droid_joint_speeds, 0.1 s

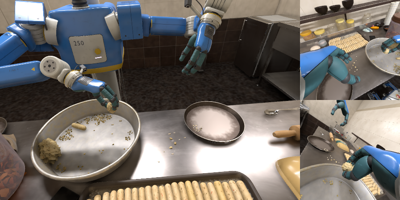R joints 63 44 -66 123 36 -42 53, 477 112 159, 15 42 -90, 56 72 42, 27, tips 15 25 124, 21 67 125, 4 67 126. L joints 0 81 26 107 108 -84 25, 444 383 274, -21 -48 -85, -98 10 18, 60, tips 15 -10 125, 21 -84 126, 4 -85 125. Torso joints 624. Base. Camera 940 203 507, -80 9 -60, 14 99 -5

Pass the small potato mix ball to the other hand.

[-0.36, -0.55, 0.15, -0.27, -0.69, 0.42, 0.01, 0.74, 0.000, 0.000, 0.000, 0.000, 0.000, 0.000, 0.000, 0.000, 0.000, 0.45, -0.20, -0.68, -0.24, 0.28, 0.17, 0.02, 0.37, 0.000, 0.000, 0.000, 0.000, 0.000, 0.000, 0.000, 0.000, 0.000, 0.000, 0.000, 0.000, 0.00]
